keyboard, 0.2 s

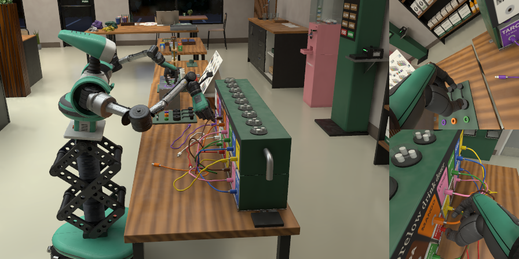R 80 639 1826, 53 84 16, -2 20 -98, 14, tips 15 27 124, 15 68 125, 6 44 72, -10 41 65, -22 40 58. L -152 611 2424, 0 100 1, -95 0 -31, 13, tips 15 -27 124, 15 -67 126, 7 -44 74, -10 -40 66, -21 -39 59. Base. Camera 875, -1 36 93, 100 2 0

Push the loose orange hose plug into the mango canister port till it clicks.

R> a22 r10 s2 k1 q12 x1 middle 0 0 1 ring 0 -1 1 L> x1
